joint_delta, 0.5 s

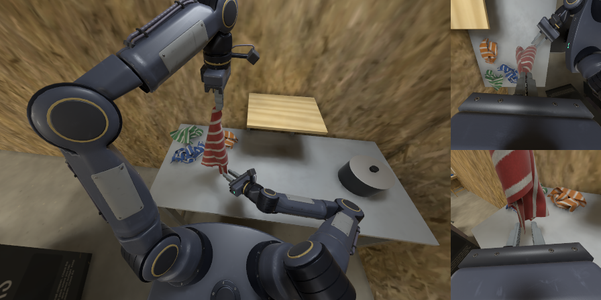R joints 51 101 62 138 9 -51 66, 392 48 165, 60 72 -34, 73 -67 -15, 22. L joints -22 26 17 61 -24 106 119, 448 86 502, 0 0 -100, -100 8 0, 2. Torso joints 585. Base. Head 8 52. Camera 47 10 792, 61 9 -79, 14 -99 0

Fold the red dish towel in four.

R492509499485496505501490 L500500500500500500500501 B500500500 E499500
